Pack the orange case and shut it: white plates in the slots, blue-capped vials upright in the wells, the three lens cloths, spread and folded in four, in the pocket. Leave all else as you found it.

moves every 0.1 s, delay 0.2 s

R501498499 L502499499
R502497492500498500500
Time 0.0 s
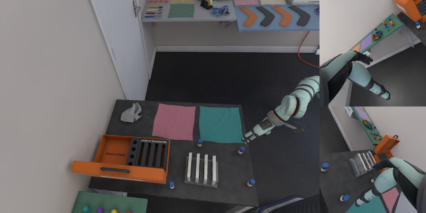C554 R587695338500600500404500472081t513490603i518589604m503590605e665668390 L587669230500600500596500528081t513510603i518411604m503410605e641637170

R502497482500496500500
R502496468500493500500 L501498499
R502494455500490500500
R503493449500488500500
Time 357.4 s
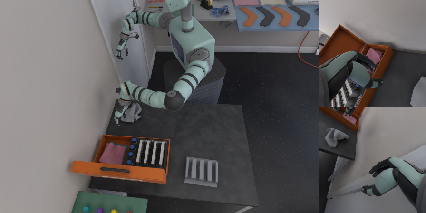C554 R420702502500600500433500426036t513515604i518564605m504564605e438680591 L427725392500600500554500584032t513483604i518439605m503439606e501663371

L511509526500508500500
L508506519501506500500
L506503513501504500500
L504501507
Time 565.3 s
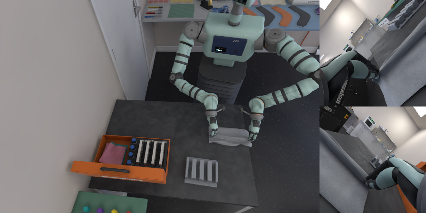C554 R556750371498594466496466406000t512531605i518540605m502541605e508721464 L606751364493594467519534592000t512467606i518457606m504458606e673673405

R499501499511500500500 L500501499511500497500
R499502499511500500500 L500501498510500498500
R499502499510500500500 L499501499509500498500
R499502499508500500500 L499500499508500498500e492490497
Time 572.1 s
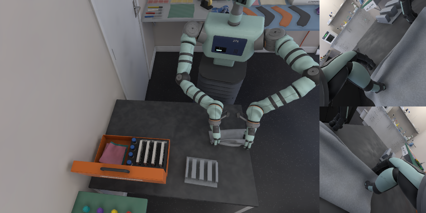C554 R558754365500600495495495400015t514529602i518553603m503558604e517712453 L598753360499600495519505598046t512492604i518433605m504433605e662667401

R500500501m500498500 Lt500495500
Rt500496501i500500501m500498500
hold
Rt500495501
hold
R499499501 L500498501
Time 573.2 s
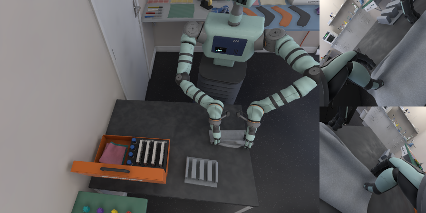C554 R558751365500600495495495400018t513523604i518553605m504554605e517712452 L599751360499600495518506598041t513486605i518433605m504433605e663665402

R498485506t500489500i500513500m500512500 L501486506t500501500
R498486506t500491500i500509500 L501486506
R499487507500499500500 L500487507
R499488507t500498500 L501488506
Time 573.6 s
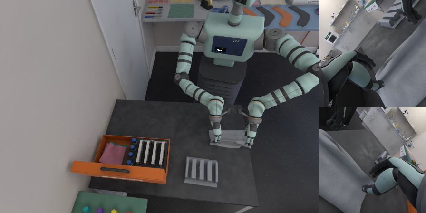C554 R558746367500600495495495400036t513515604i518564605m503564605e515711453 L599745362499600494518506598042t513488604i518433605m504433605e664662402

R498490506 L501490505
R499492504 L500492504
R499495502 L500494503
R499497502
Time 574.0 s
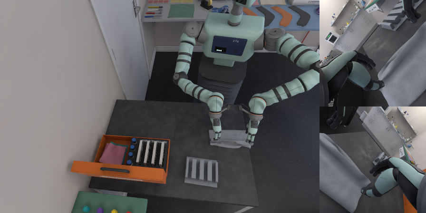C554 R557741369500600495496495400042t513512604i518567606m503567605e513711453 L600741364499600494518506598042t513488604i518433605m504433605e666658403

hold
hold
R499500498503500500500 L497501499503500499500
R498502495506500500500 L494503497507500499500
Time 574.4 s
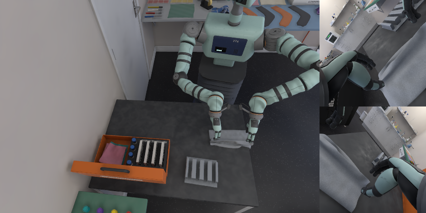C554 R557741369500600495496495400042t513512604i518567606m503567605e513711453 L600740364499600494518506598042t513488604i518433605m504433605e667658403

R496505492509500500500 L492506495510500499500
R496508492511500500500 L492508495511500498500e481500495
R498509497508500500500 L494510498507500499500
R499509502 L497510503
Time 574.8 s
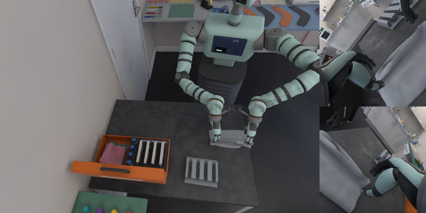C554 R556743367500600506496506400042t513512604i518567606m503567605e516708450 L597743363501600506518494598042t513488604i518433605m504433605e663658402

R500506509 L500507509
R501503514 L501503514
R501499515 L501499516
R501496515 L501496516
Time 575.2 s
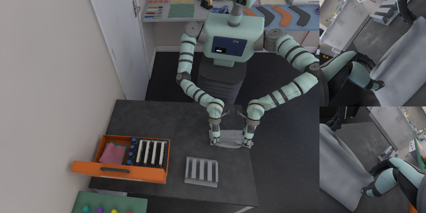C554 R556747369500599511496511401042t513512604i518567606m503567605e517709450 L597748365502599510518490598042t513488604i518433605m504433605e660660401

R501493514 L501493515
R501490513e493500503 L501490513
R500487509 L500486509
R500485505 L500484505
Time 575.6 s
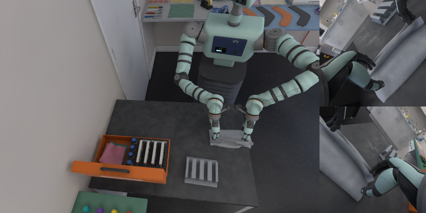C554 R557745375500599510496510401042t513512604i518567606m503567605e514711453 L597745371502600510518490598042t513488604i518433605m504433605e662658402

R500485503 L500485503
R500487502 L500486501
R500490501 L500490501
R499493501 L499493501
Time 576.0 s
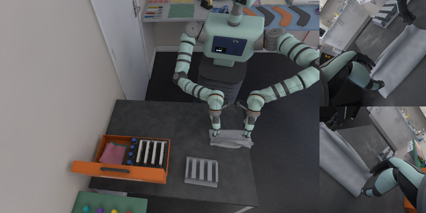C554 R557740376500599510496510401042t513512604i518567606m503567605e513710452 L598739372502600510518490598042t513488604i518433605m504433605e664654403

L499495501
R500497502
hold
R500498501
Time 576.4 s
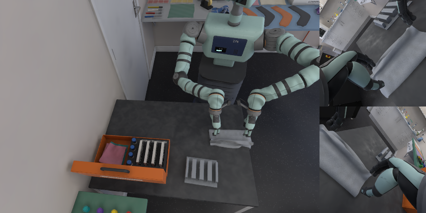C554 R557738376500599511496511401042t513512604i518567606m503567605e513709452 L597738372502599510518490598042t513488604i518433605m504433605e664653403

Rt500503500i500497500m500498500 Lt500497500i500502500m500503500
R498499502499500499500t500506500i500495500m500495500 L498499502500503500500t500498500i500501500m500501500
R497499502499500498500i500494500 L495500503499507500500t501491499i500505500m500503500
R495498503499499497500t500501500i500499500m500500501 L493500503498511501500t500498500i500503500m500502500
R493498503498499496500t500506499i500495499m500499500 L491501503498513501500t500493499i500505500m500503500e498503499
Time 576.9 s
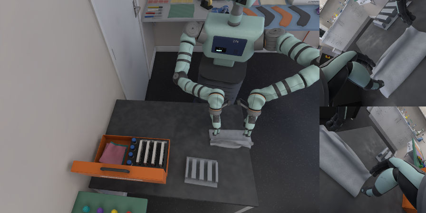C554 R557738376501600510496510401036t513515604i518563606m504564605e512710452 L597738372502599510521490597039t513486604i518434605m504435605e664654403

R493499503498499496500t500501500i500499500m500498500 L491502503498514501500t500502500i500501500m500501500
R493499503499498496500t500504499i500496499 L491502503498515501500
R494498503499498496500t501510498i500493499m500495499 L491502503497515501500
R493499503498499496500t500499500i500501500m500499500 L491502503497515502500
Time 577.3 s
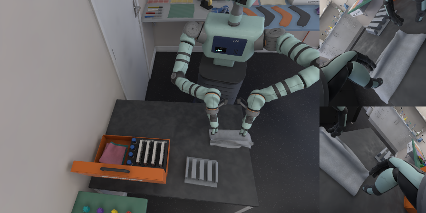C554 R554738377506599508498508400029t513519604i518560605m504562605e508711455 L593739373502600506540493591031t513482604i518438605m504437605e665655403

R493499503498499495500 L491501503498515502500
R493498503498498495500 L492501503498515501500
R493499503499498496500m500501500 L492502503498514501500
R493499503499499496500 L492503503498514502500
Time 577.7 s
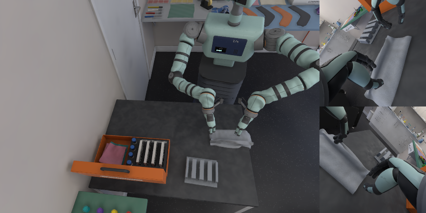C554 R552738377513599505501505400027t513520604i518559605m504560605e504713458 L589741374501600502560497580034t513484604i518438605m504437605e665657403

R491499504497498494500 L490505504498515502500
R488500505497497491500 L488507504499515501500
R488502505498496488500 L489507504499512501500
R490503504500494487500 L491506503499510501500
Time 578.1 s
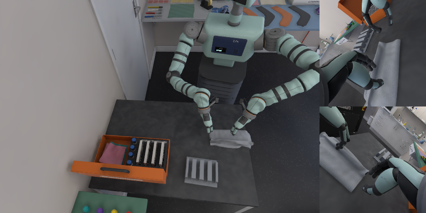C554 R548738378521598503505502400030t513518604i518560605m504561605e500716463 L585743375500600499577501564034t513484604i518438605m504437605e663659402

R492503503501493487500 L494505503500509501500e490498498
R492503503501494487500 L496504502500508501500
R493504503501494487500 L496504502499506501500
R494504503501494486500 L497505502
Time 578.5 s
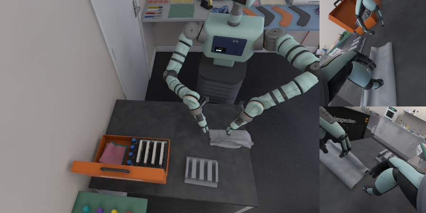C554 R545740379539592505514500401030t513518604i518560605m504561605e497718467 L581746375498600499586502551034t513484604i518438605m504437605e660659401

R494504503501494486500 L498506502
R494504503501493487500 L499506502
R494504503501493487500 L500505501
R494504503501494487500 L500505501
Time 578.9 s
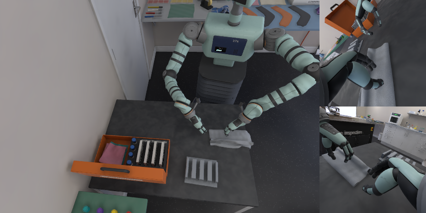C554 R542742381556582511523498403030t513518604i518560605m504561605e497720469 L580749376498600498588503548034t513484604i518438605m504437605e659662401

R495504502501495488500 L500504501
R496503502500495489500 L500503501
R497502503500496492500 L501502501
R498501502501497495500 L501501502
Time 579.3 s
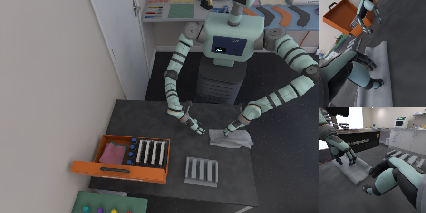C554 R540744381570569518531493405030t513518604i518560605m504561605e500721468 L580752376498600498588503548034t513484604i518438605m504437605e659664401

L500500502
hold
hold
hold
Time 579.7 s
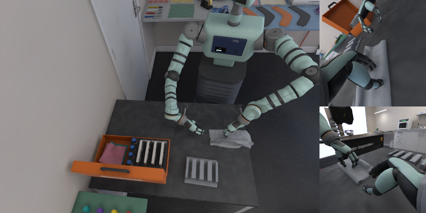C554 R540745382573564521534492406030t513518604i518560605m504561605e500720467 L580753376498600498588503548034t513484604i518438605m504437605e659665401

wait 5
L501499501
L501500501
hold
hold
L500499501
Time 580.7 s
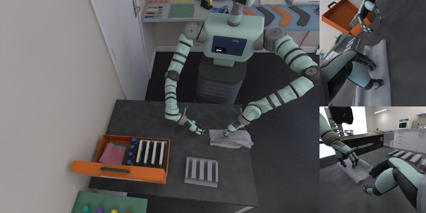C554 R540745382573565521534492406030t513518604i518560605m504561605e500720467 L580753376498600498588503548034t513484604i518438605m504437605e659666401

hold
L500499502
hold
L500499501
hold
L500499503t500500501
L500499505
L500500509
L500500512
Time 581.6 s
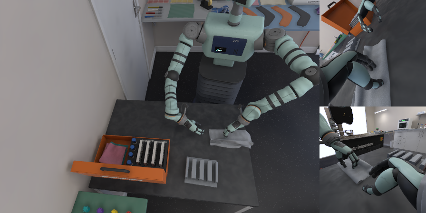C554 R540745382573565521534492406030t513518604i518560605m504561605e500720467 L580754376498600498588503548034t513484604i518438605m504437605e659666401

L500500514t500501500
L500500514
L499501514t501501500
L499501515t501501500
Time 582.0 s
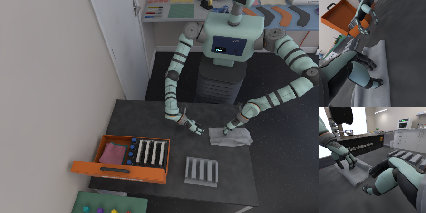C554 R540745382573565521534492406030t513518604i518560605m504561605e500720467 L580754380498600498588503548033t512483605i518438605m504437605e661668401

L500500515
L500500515t502502500
L500501514
L500501514t502502500
